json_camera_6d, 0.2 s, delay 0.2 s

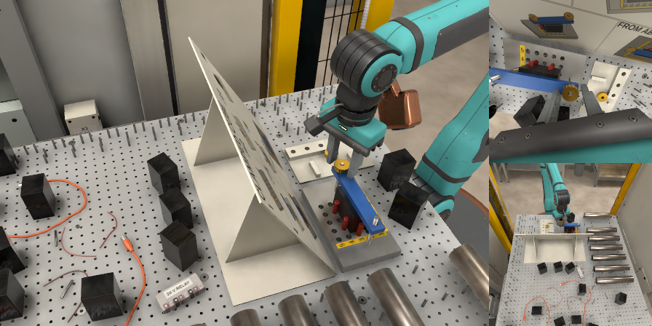R 185 1 864, 0 69 72, -67 -53 51, 40. Base. Camera 726, 0 -69 -72
{"arm": {"position": [0.185, 0.001, 0.864], "rotation": [-0.739, 0.487, -0.465, -0.674, -0.535, 0.510], "gripper": 0.040}, "base": [0.000, 0.000, 0.000]}

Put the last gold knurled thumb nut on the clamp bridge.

{"arm": {"position": [0.185, -0.031, 0.842], "rotation": [-0.600, 0.579, -0.552, -0.800, -0.435, 0.414], "gripper": 0.040}, "base": [0.000, 0.000, 0.000]}
